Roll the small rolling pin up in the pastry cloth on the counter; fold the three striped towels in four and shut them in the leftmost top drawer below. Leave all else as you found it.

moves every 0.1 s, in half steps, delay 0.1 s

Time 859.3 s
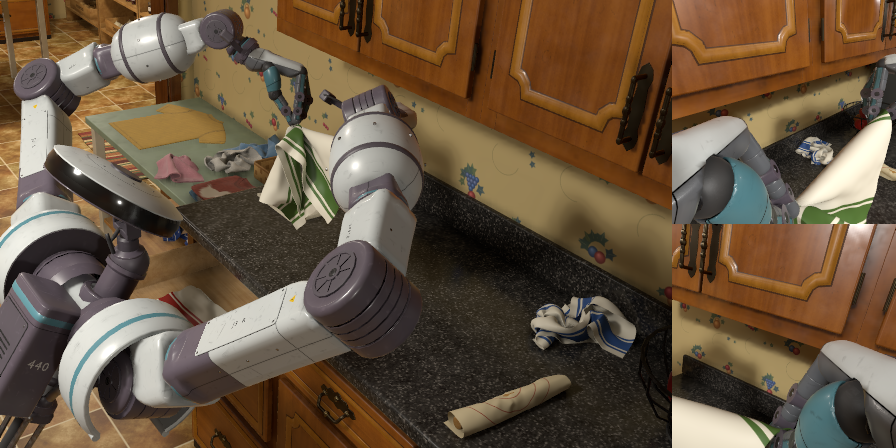C529 R533657611493588546566469569000t522549654i531562655m508564655e515638454 L487657660525587457404517479000t517447653i529440654m503438656e343660689

hold
hold
hold
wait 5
R495482504499500494500 L500504500496498499500
R488462506497500488500 L501510498488496499500
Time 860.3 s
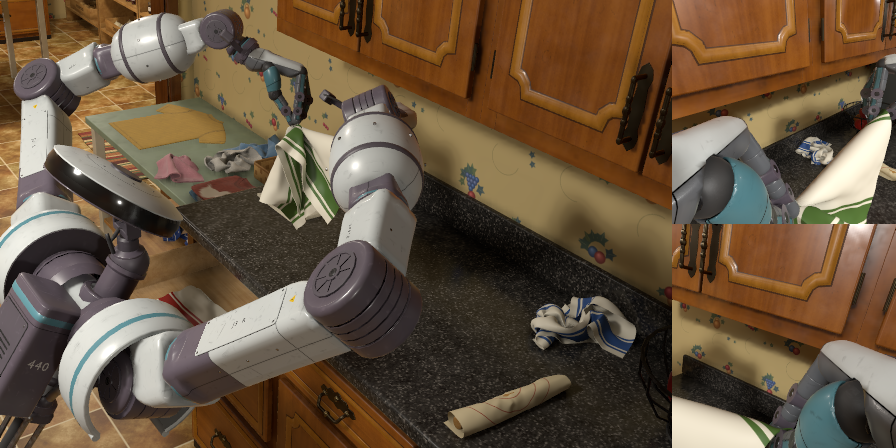C529 R533657611493589546566469569000t522549654i531562655m508564655e515638454 L487657660525587457404517479000t517447653i529440654m503438656e343660689

R481448509494500481500 L501516496484496498500
R479442512494498478500 L502518494483494500500
R479440515495498476500 L507520488481494499500
R479436515495498474500 L511522481481494499500
R478436513493500472500 L515526476478494499500
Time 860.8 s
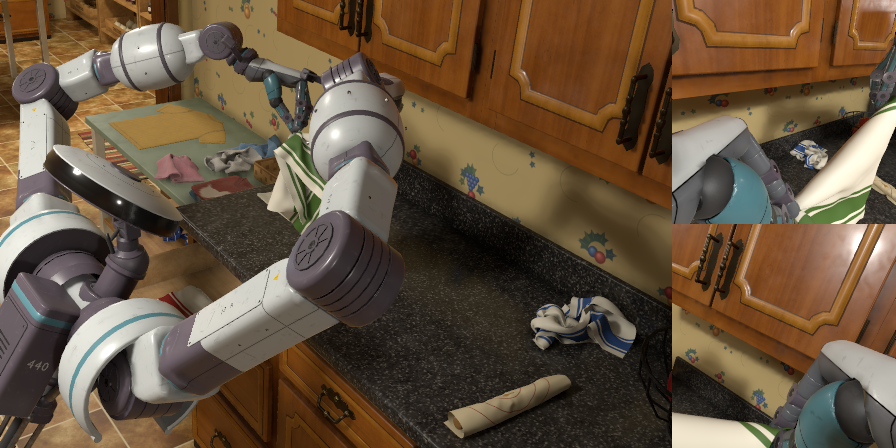C529 R530644614507590543559462571000t521549654i531562655m508564655e509630458 L487660658527581448405515473000t517447653i529440654m503438656e341663690

R476434515494500471500e468464526 L516526472478492499500
R475434517496498472500 L516528472477492498500
R477436518496496475500 L519528467475492497500
R478438516498494476500 L525528463474492495500
R479444515498494476500 L528530456472492494500
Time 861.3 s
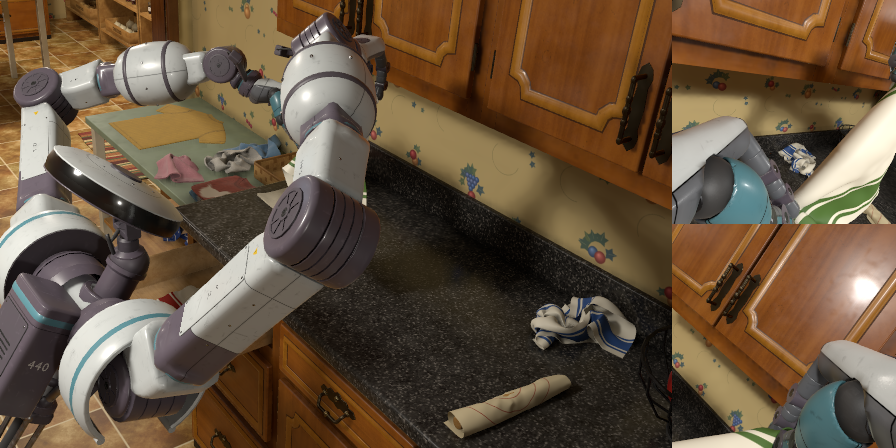C529 R525626618529587539546452574000t521549654i531562655m508564655e501621465 L493667650533567433407509464000t517447653i529440654m504438656e341666692

R480452513499494477500 L530530453474492495500
R482454514500494480500 L531526451476494495500
R485460514500494483500 L529524454478494496500e519500504
R487466510501496486500e502496514 L525522459481494496500
R492480507502498491500e510502510 L516514475
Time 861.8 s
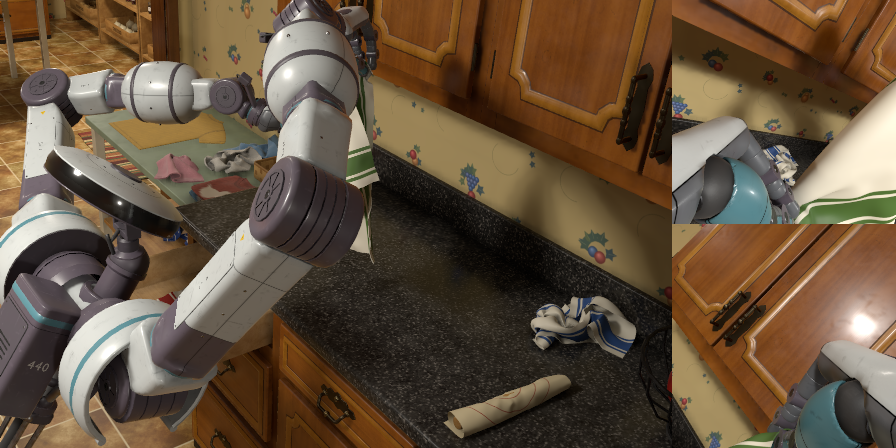C529 R521613622543581540533445577000t521549654i531561655m508564655e496616469 L501673637539550423410504457000t517447653i529440654m504438655e344667693

hold
hold
hold
hold
hold
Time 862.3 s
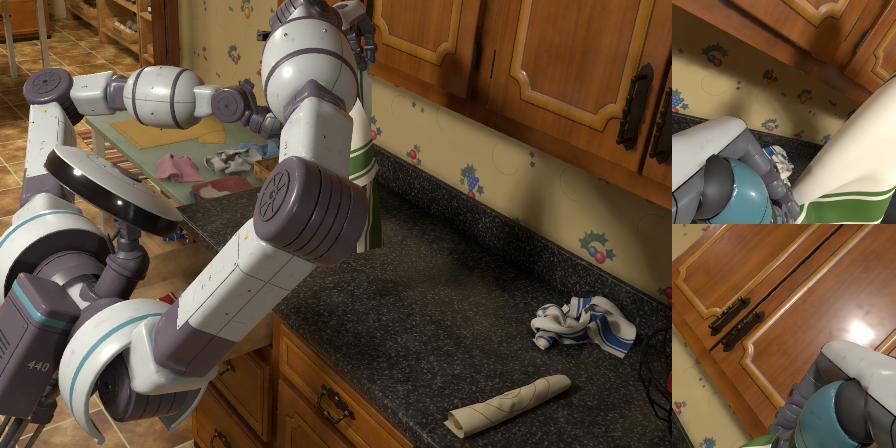C529 R520612622545580540531444577000t521549654i531561655m508564655e497617470 L502674635541547422410504456000t517447653i529440654m504438655e346666693

hold
R501502498
hold
hold
hold
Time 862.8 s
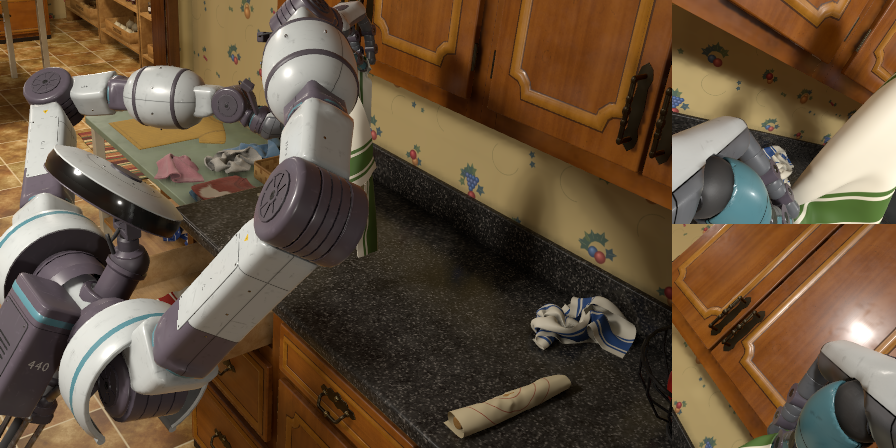C529 R520612622544580540531444577000t521549654i531561655m508564655e497617470 L502674635541547422410504456000t517447653i529440654m504438655e346666693

hold
Lt507479490i500512494m503505495
Lt505501498i500494500m501491499
Lt504518501i501480501m501482499
Lt503521502i501479501m500484501
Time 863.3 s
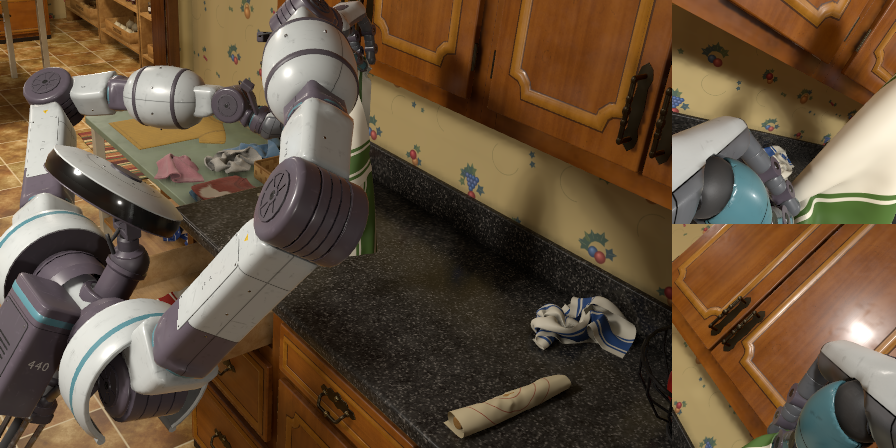C529 R520612622544580540531444577000t521549654i531561655m508564655e497617470 L502674635541547422410504456000t518448651i530437654m505434654e346666693

Li500484501m501486501
Li499493500
Lt500502500
hold
hold
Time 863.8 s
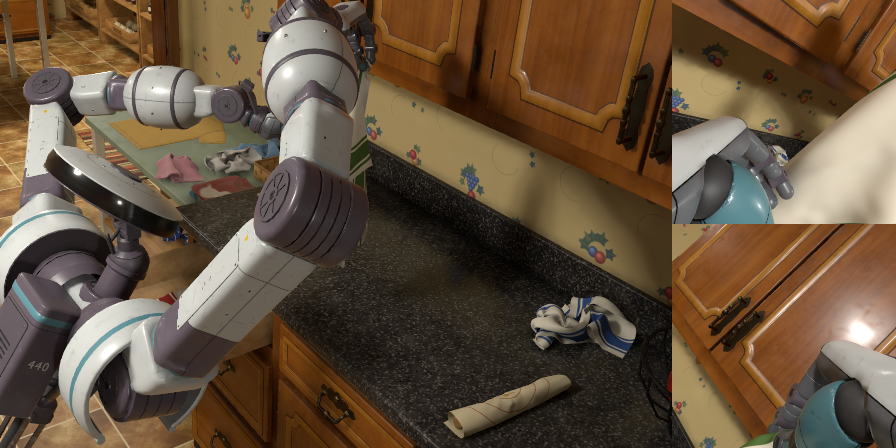C529 R520612622544580540531444577000t521549654i531561655m508564655e497617470 L502674635541547422410504456030t521467653i530417655m506417655e346666693

hold
hold
hold
hold
L494488515
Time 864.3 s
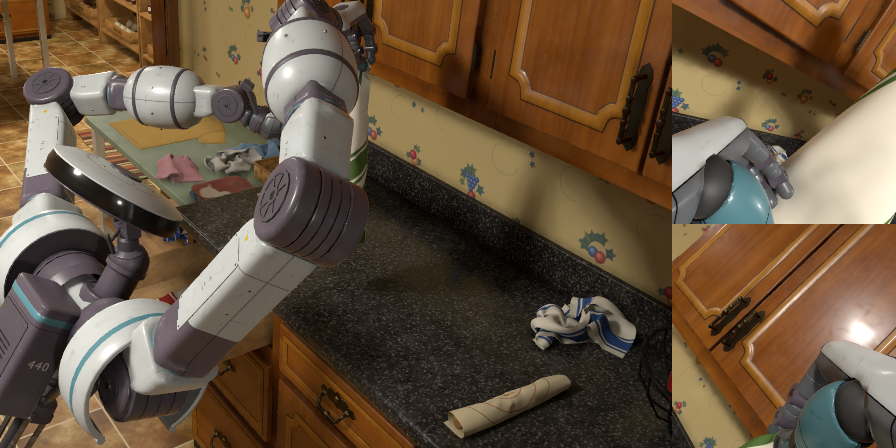C529 R520612622544580540531444577000t521549654i531561655m508564655e497617470 L502674635541547422410504456030t521467653i530417655m506416655e346666693

L486476529
R499498502498500499500 L480470540
L478472543
L476480547497500500500
L473490547496502499500
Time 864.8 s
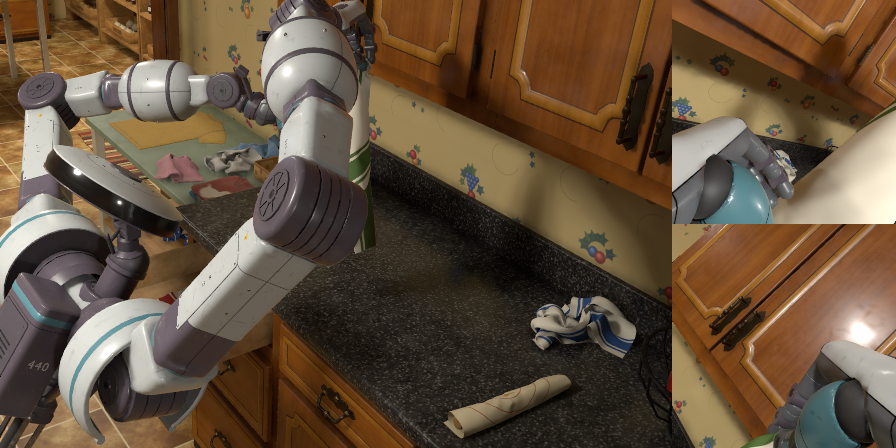C529 R520612622545580540531444577000t521549654i531561655m508564655e497616470 L499669642541547422410504456030t521467653i530417655m506416655e342669693

L468502546493504500500
L466514547490506497500
R500500500 L463524547488506496500
L462534544488506496500
L463542540487506498500
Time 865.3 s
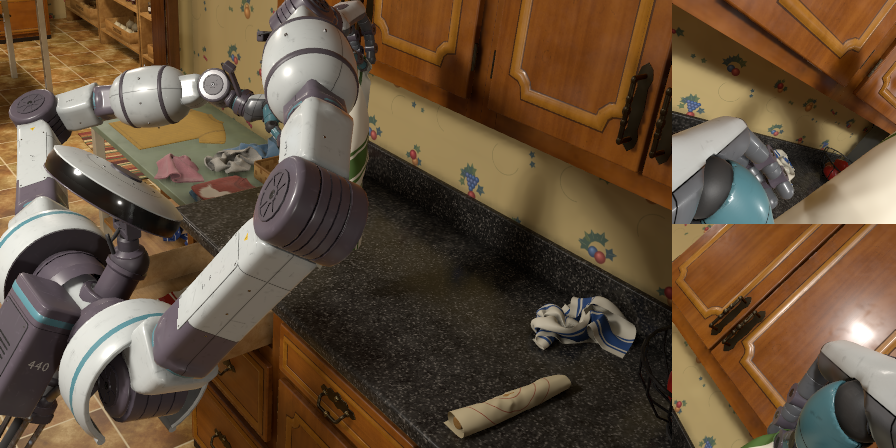C529 R520612622545580540531444577000t521549654i531561655m508564655e497617470 L489671655539540417409502459030t521467653i530417655m506416655e335681695

L464552535487506498500
L466558529490504497500
L467560525490504497500
L469560522491504498500
L473554520491504498500
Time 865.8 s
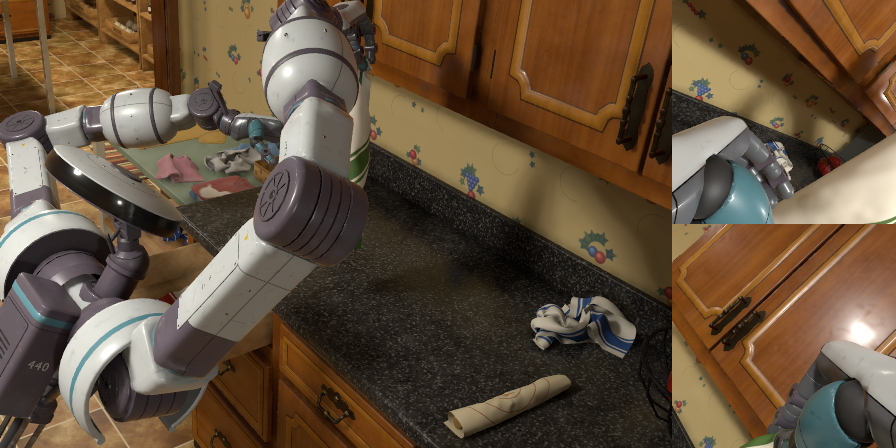C529 R520612622545580540531444577000t521549654i531561655m508564655e497617470 L481683663536531412408501462030t521467653i530417655m506416655e326695695

L484534511
L495514504
hold
hold
hold
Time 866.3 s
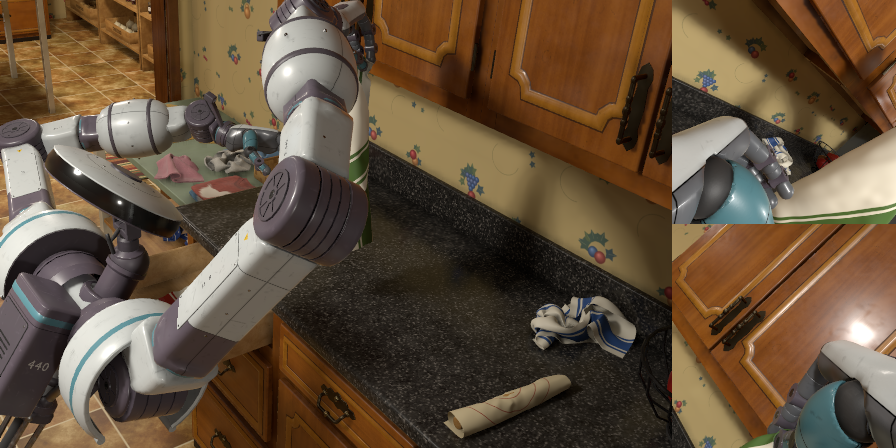C529 R520612622545580540531444577000t521549654i531561655m508564655e497616470 L477690665535527411407500463030t521467653i530417655m506416655e322699694

hold
hold
hold
hold
hold
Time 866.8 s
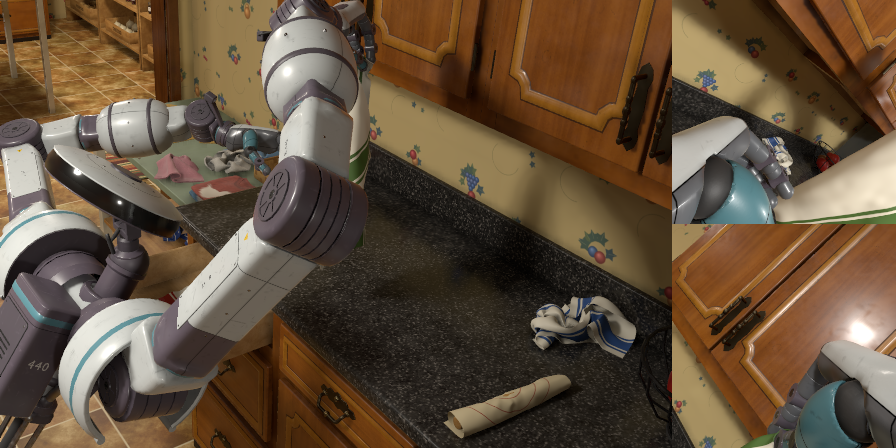C529 R520612622545580540531444577000t521549654i531561655m508564655e497617470 L477690665535528411407500463030t521467653i530417655m506416655e322699694

hold
hold
hold
hold
hold
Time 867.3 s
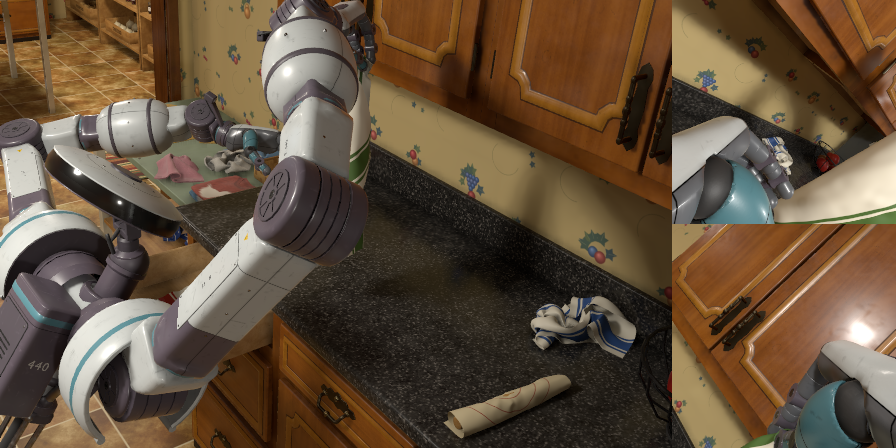C529 R520612622545580540531444577000t521549654i531561655m508564655e497617470 L477690665535528411407500463030t521467653i530417655m506416655e322699694

hold
hold
hold
hold
hold
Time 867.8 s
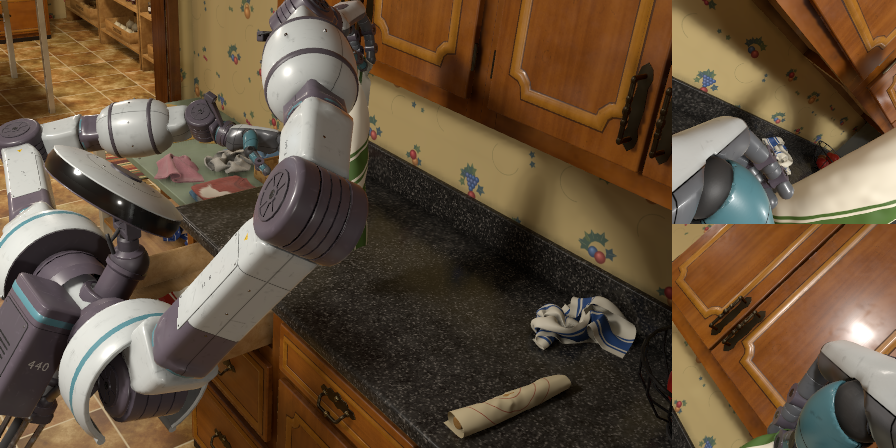C529 R520612622545580540531444577000t521549654i531561655m508564655e497617470 L477690665535528411407500463030t521467653i530417655m506416655e322699694

hold
hold
hold
hold
hold
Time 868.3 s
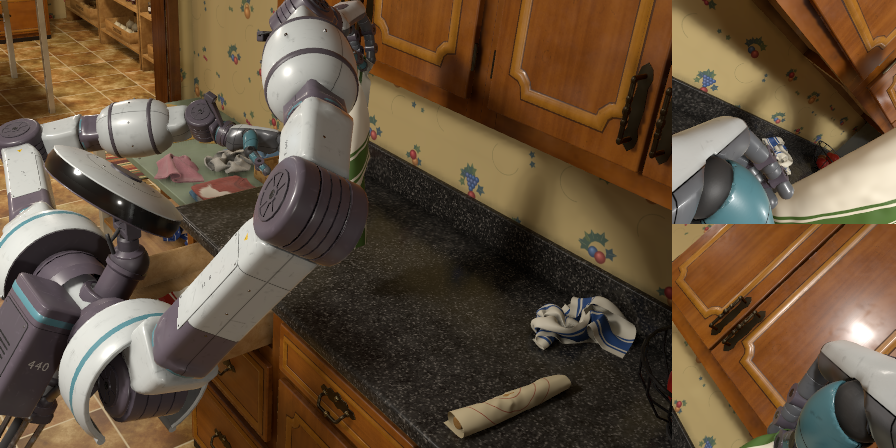C529 R520612622545580540531444577000t521549654i531561655m508564655e497617470 L477690665535528411407500463030t521467653i530417655m506416655e322699694

hold
hold
hold
hold
hold
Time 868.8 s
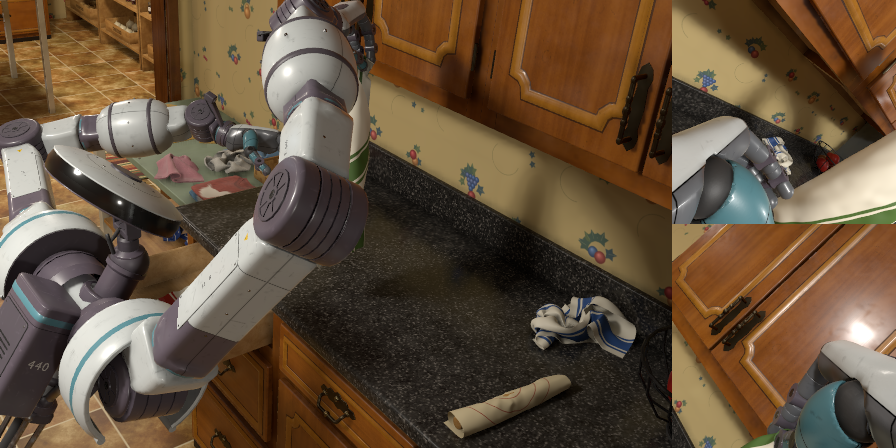C529 R520612622545580540531444577000t521549654i531561655m508564655e497617470 L477690665535528411407500463030t521467653i530417655m506416655e322699694

hold
hold
hold
hold
hold
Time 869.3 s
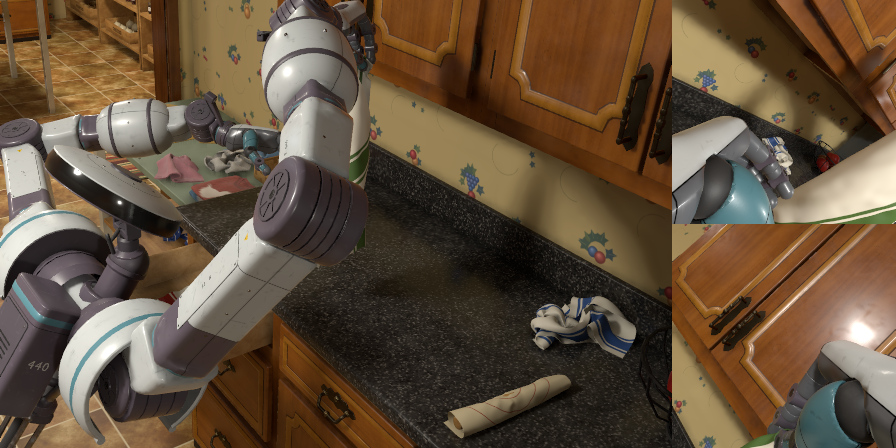C529 R520612622545580540531444577000t521549654i531561655m508564655e497617470 L477690665535528411407500463030t521467653i530417655m506416655e322699694

hold
hold
hold
hold
hold
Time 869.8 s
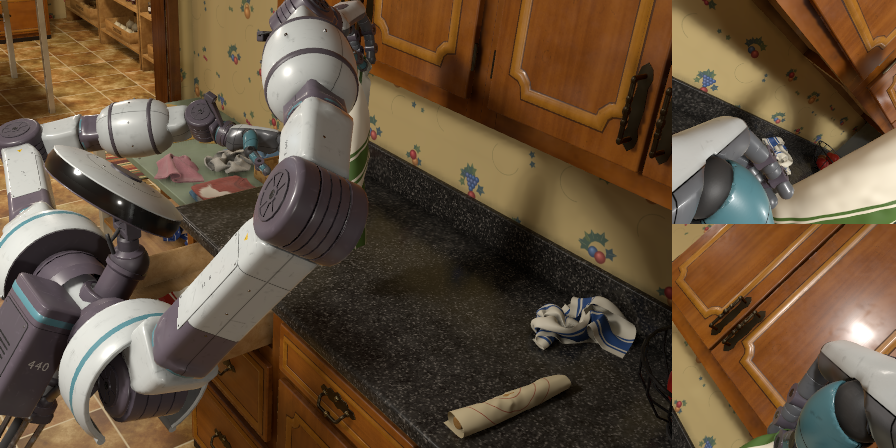C529 R520612622545580540531444577000t521549654i531561655m508564655e497617470 L477690665535528411407500463030t521467653i530417655m506416655e322699694

hold
hold
hold
hold
hold
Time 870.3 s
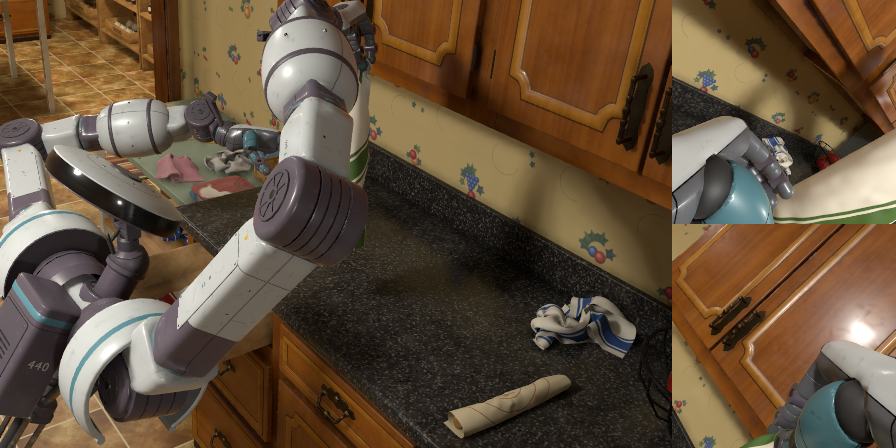C529 R520612622545580540531444577000t521549654i531561655m508564655e497617470 L477690665535528411407500463030t521467653i530417655m506416655e322699694

hold
hold
hold
hold
hold
hold
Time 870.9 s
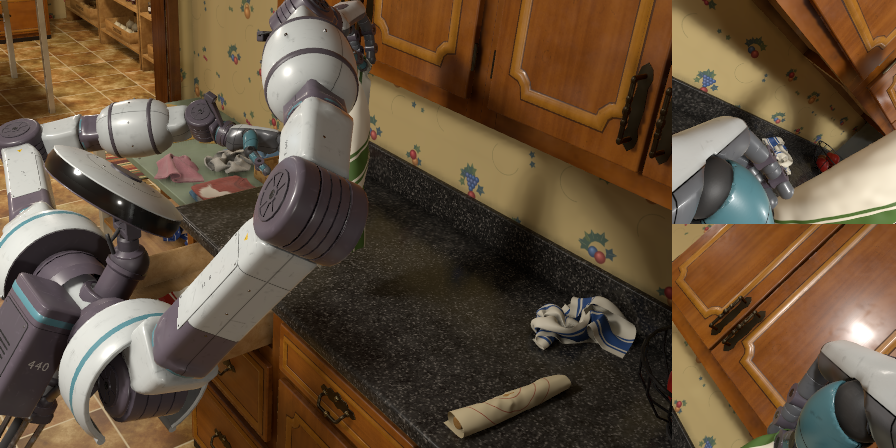C529 R520612622545580540531444577000t521549654i531561655m508564655e497617470 L477690665535528411407500463030t521467653i530417655m506416655e322699694

hold
hold
hold
hold
hold
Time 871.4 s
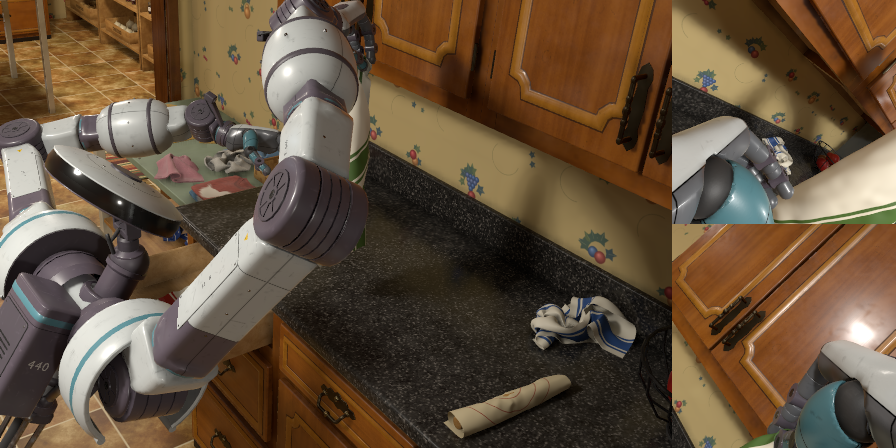C529 R520612622545580540531444577000t521549654i531561655m508564655e497617470 L477690665535528411407500463030t521467653i530417655m506416655e322699694

hold
hold
hold
hold
hold
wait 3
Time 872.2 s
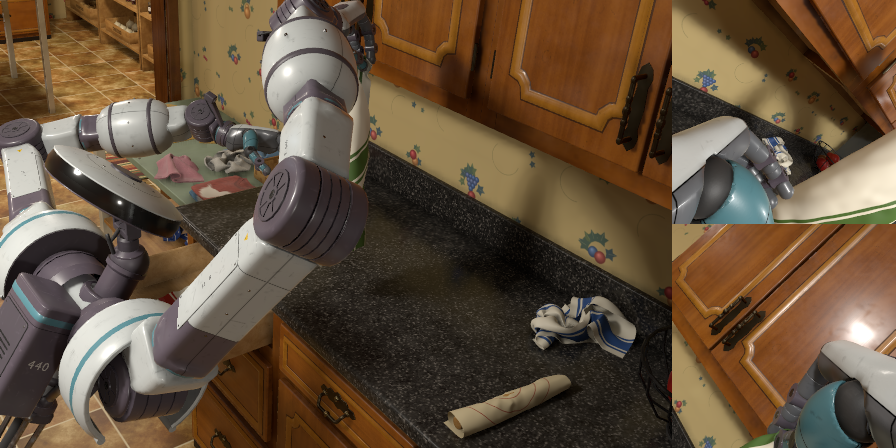C529 R520612622545580540531444577000t521549654i531561655m508564655e497617470 L477690665535528411407500463030t521467653i530417655m506416655e322699694

hold
hold
hold
hold
hold
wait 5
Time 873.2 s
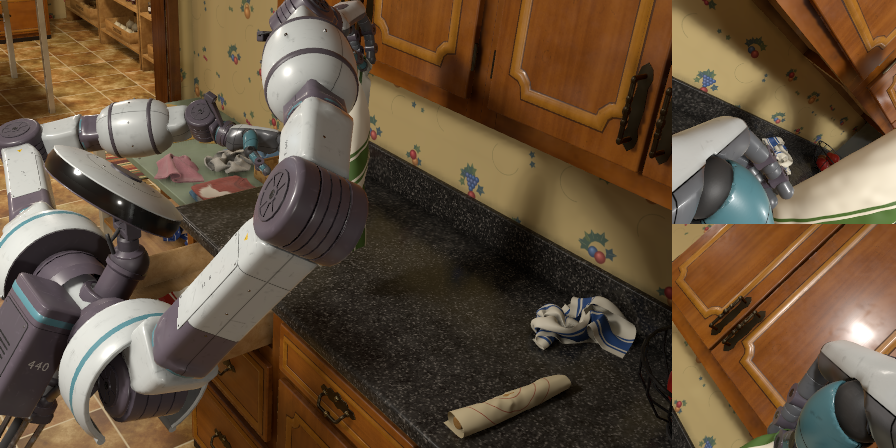C529 R520612622545580540531444577000t521549654i531561655m508564655e497617470 L477690665535528411407500463030t521467653i530417655m506416655e322699694

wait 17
L508514496500504500500
L519528491500508500500
L527540490500512500500
L533542489500514500500
L535546486500514500500e549504518
L539546484500514500500e555514520
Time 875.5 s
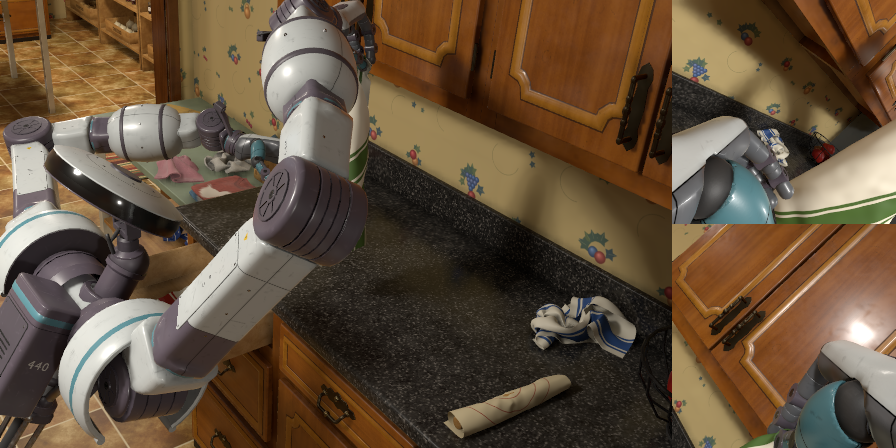C529 R520612622545580540531444577000t521549654i531561655m508564655e497616470 L482697663528528408404500471030t521467653i530417655m506416655e329698697

L542548484500516500500e561526522
L546546482500516500500e568530523
Re500500500 L546548482500516500500e570532520
L547544480500516500500e573530516
L547542480500520500500e578530515
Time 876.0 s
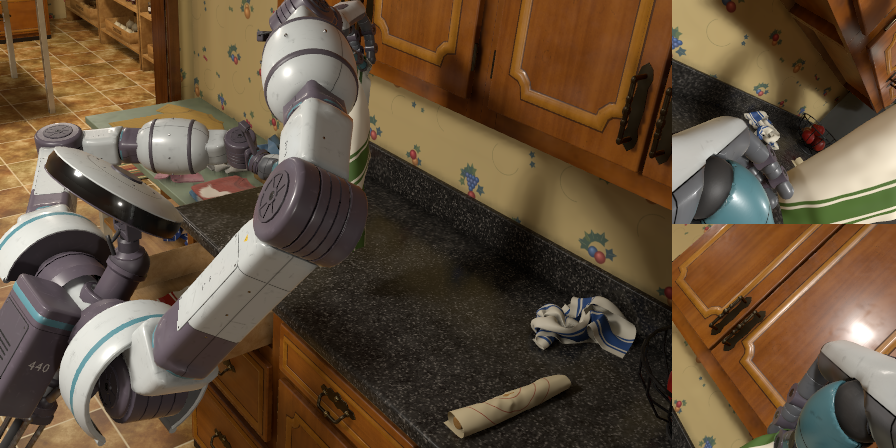C529 R520612622545580540531444577000t521549654i531561655m508564655e497617470 L492709659515528405401500484030t521467653i530417655m506416655e345704702

L547540480499522502500e585530513
L547536480499522502500e580530509
L546530482498520499500e575526506
L540526483498518499500e568520503
L534520485500514500500e562516501
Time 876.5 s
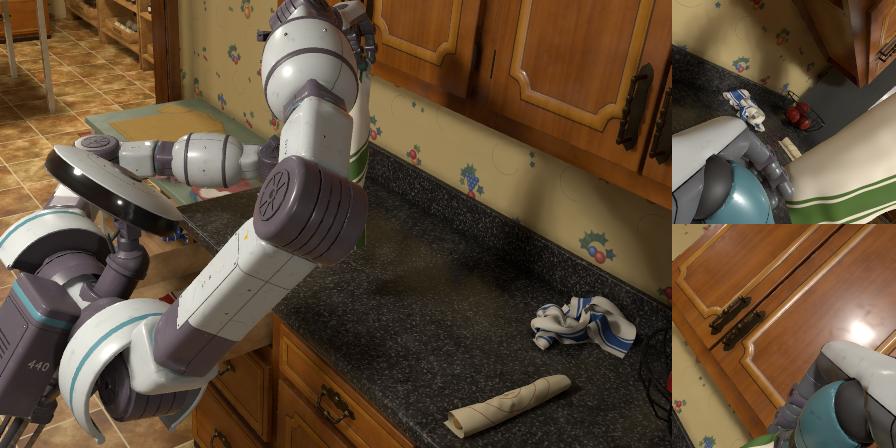C529 R520612622545580540531444577000t521549654i531561655m508564655e497616470 L503718654497528404400500503030t521467653i530417655m506416655e366711705

L520510490500508500500
hold
L500500500
hold
hold
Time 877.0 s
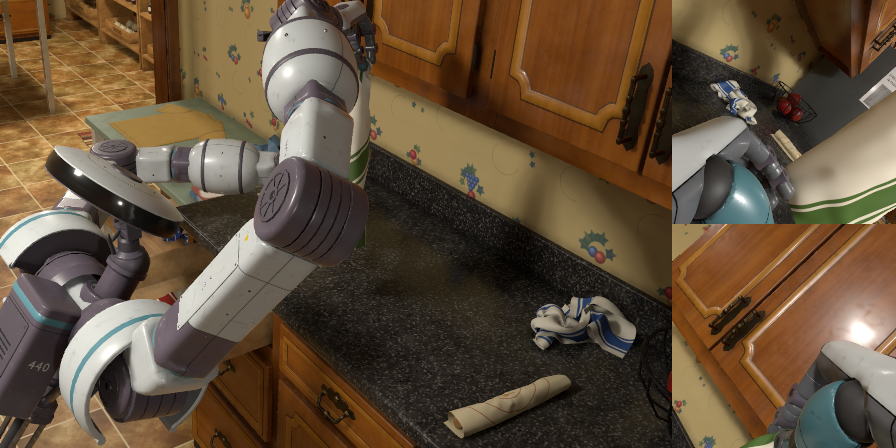C529 R520612622545580540531444577000t521549654i531561655m508564655e497617470 L508721652491527404400500510030t521467653i530417655m506416655e374714705

hold
hold
hold
hold
hold
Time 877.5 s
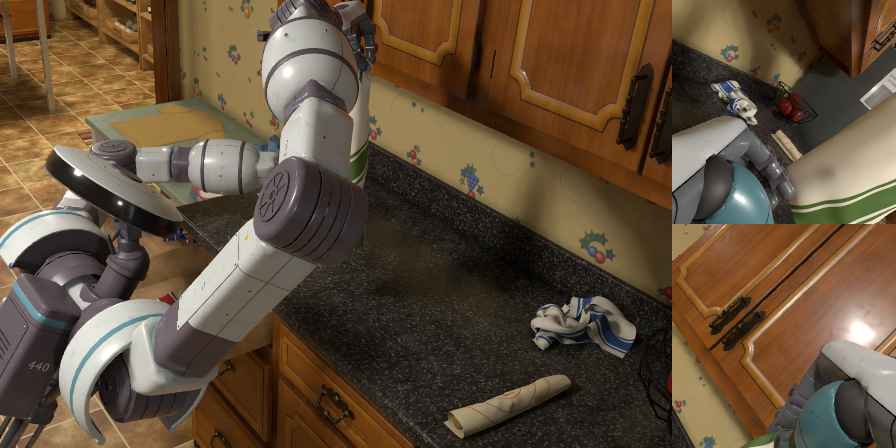C529 R520612622545580540531444577000t521549654i531561655m508564655e497617470 L508721652491527404400500510030t521467653i530417655m506416655e374714705

hold
hold
hold
L500502500
L498512499500502500500
L500526497497504500500
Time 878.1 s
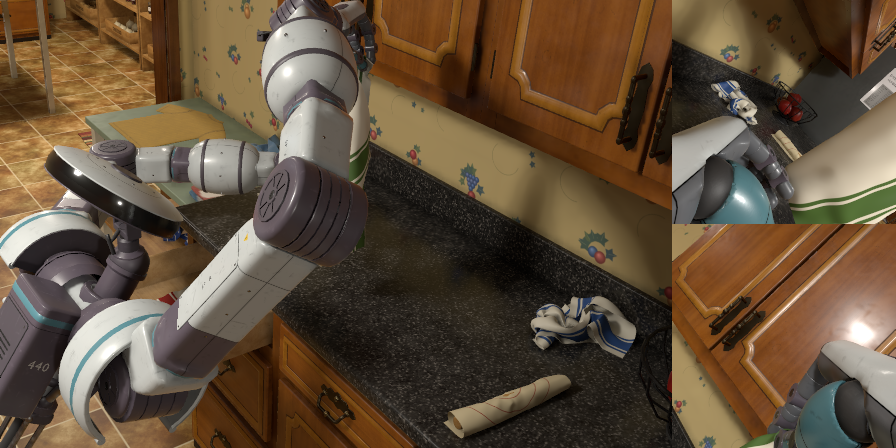C529 R520612622545580540531444577000t521549654i531561655m508564655e497617470 L508721652491527404400500510030t521467653i530417655m506416655e374714705

L500536493494506501500e508532499
L500538490494506501500e511540498
L500536487494506501500e507538498
L497532483493506502500e510534497
L497522478494508501500e512528497
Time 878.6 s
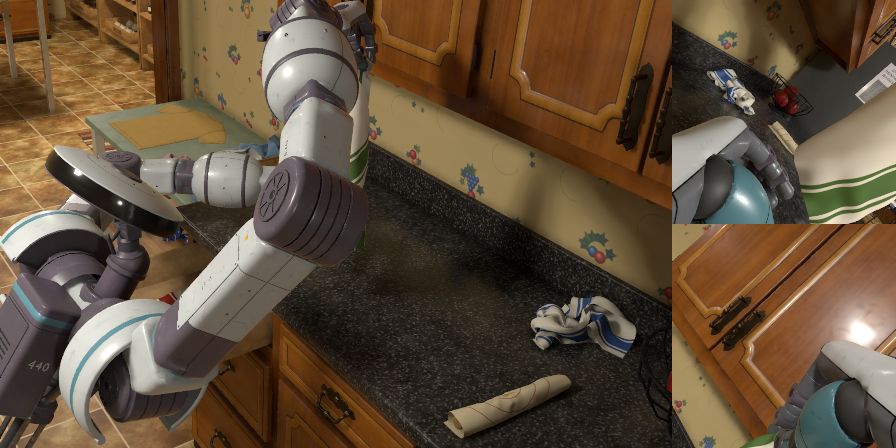C529 R520612622545580540531444577000t521549654i531561655m508564655e497617470 L507730649486523404401500514030t521467653i530417655m506416655e376721705

L497516470494508501500
L496510462496506499500
L496510455497506500500
L496506452497506500500
L496504452496506502500
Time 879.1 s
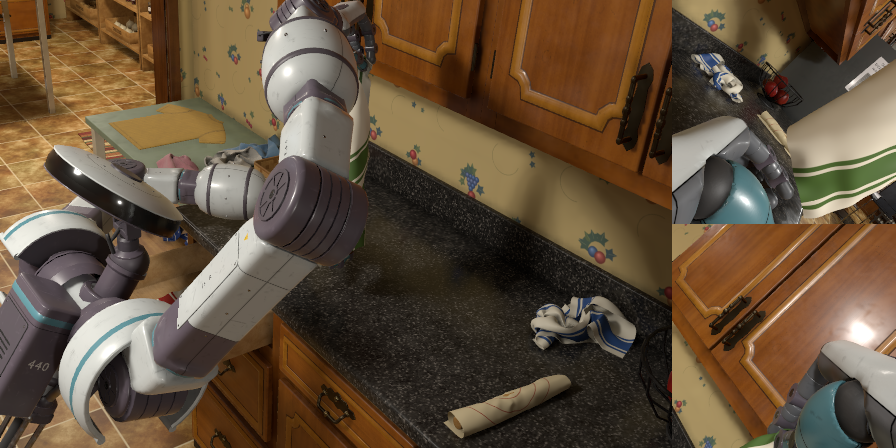C529 R520612622545580540531444577000t521549654i531561655m508564655e497616470 L506733641480520404402500520030t521467653i530417655m506416655e378726704

L497502460497504500500e508510499
L497496470497504500500e506510499
L497484480e503502500
L498474486e500494500
L498468489
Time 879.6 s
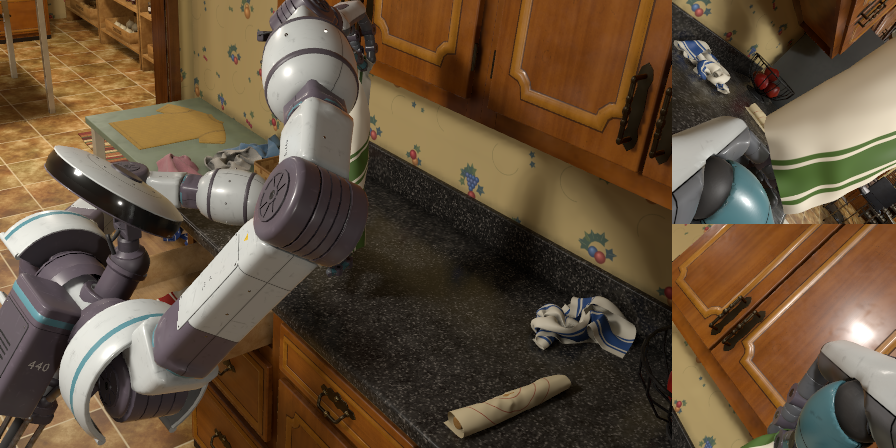C529 R520612622545580540531444577000t521549654i531561655m508564655e497617470 L505732632476517404403500524030t521467653i530417655m506416655e380727704

L500470493
L500478497
hold
hold
hold
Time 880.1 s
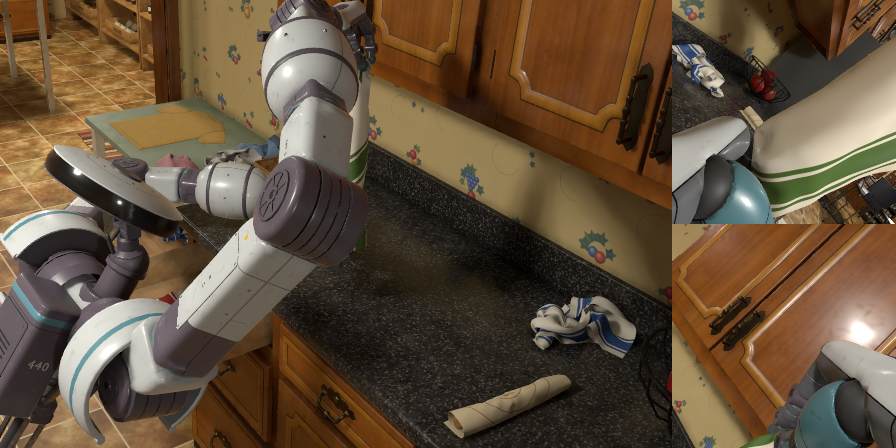C529 R520612622545580540531444577000t521549654i531561655m508564655e497616470 L505727631477517404403500524030t521467653i530417655m506416655e380725704

hold
hold
hold
hold
hold
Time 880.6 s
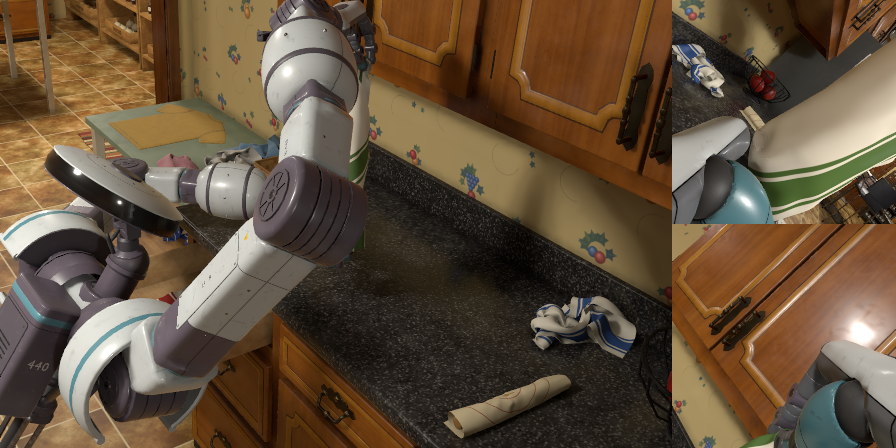C529 R520612622545580540531444577000t521549654i531561655m508564655e497616470 L505727631477517404403500524030t521467653i530417655m506416655e380725704

hold
hold
hold
hold
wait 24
L502494504
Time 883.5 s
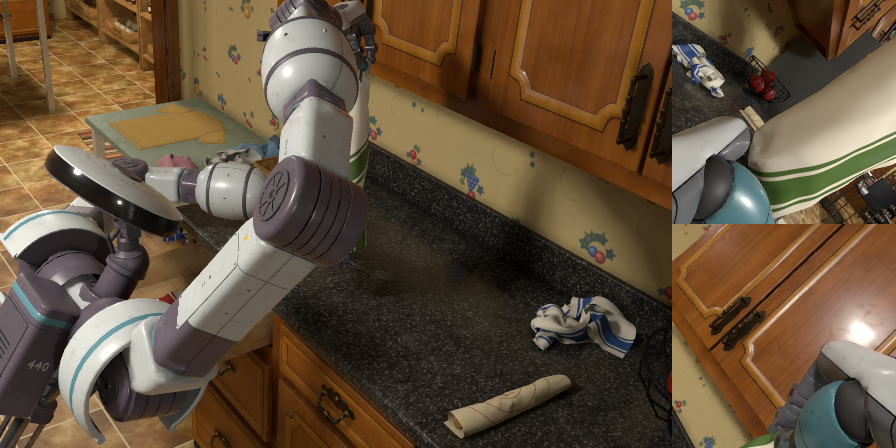C529 R520612622545580540531444577000t521549654i531561655m508564655e497616470 L505727631477517404403500524030t521467653i530417655m506416655e380725704

L501490508t500497500i500502500m500503500
L501492508t500494500i500506500m500506500
Lt500494500
Lt500494500i500506500m500506500
Lt500495500i500506500m500506500
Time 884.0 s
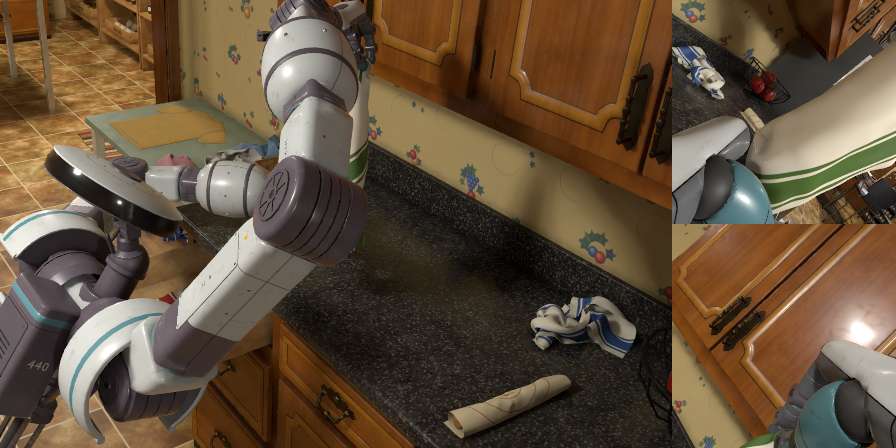C529 R520612622545580540531444577000t521549654i531561655m508564655e497616470 L505725632477517404403500524020t521462653i530422655m506422655e380724704

Lt500495500i500506500m500506500
Lt500495500i500506500m500506500
Lt500495500i500506500m500506500
Lt500495500i500506500m500506500
Lt500495499i500507499m500507499
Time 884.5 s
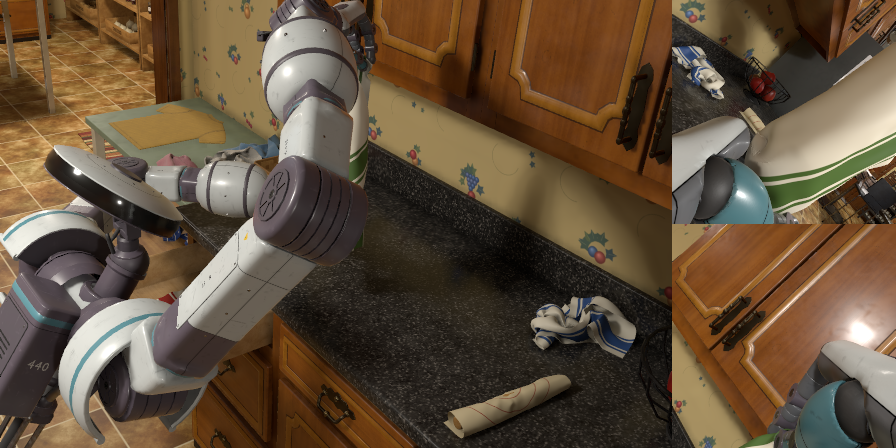C529 R520612622545580540531444577000t521549654i531561655m508564655e497616470 L505725632477517404403500524003t522454654i530431655m506431655e380724704

Lt500495500i500507499m500507499
Lt500494500i500506499
Lt500493498i500506498m500502499
Lt502479492i499516494m501507496
Lt503468486i498523490m501511494
